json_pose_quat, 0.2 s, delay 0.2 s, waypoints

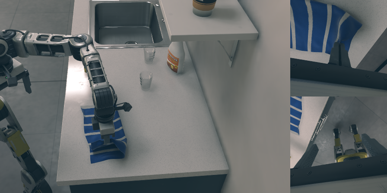R 339 41 1182, 0 0 -100, 0 -100 0, 110. L 556 231 976, 0 0 -100, 80 -60 0, 2. Camera 1107 -290 1915, -43 58 -69, 78 63 4
{"right": {"position": [0.339, 0.041, 1.182], "rotation": [0.000, -1.000, 0.000, 0.000], "gripper": 0.110}, "left": {"position": [0.556, 0.231, 0.976], "rotation": [0.001, -0.894, -0.448, -0.003], "gripper": 0.002}}

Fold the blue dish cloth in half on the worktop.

{"left": {"position": [0.562, 0.223, 0.956], "rotation": [-0.001, -0.897, -0.441, 0.001], "gripper": 0.000}}
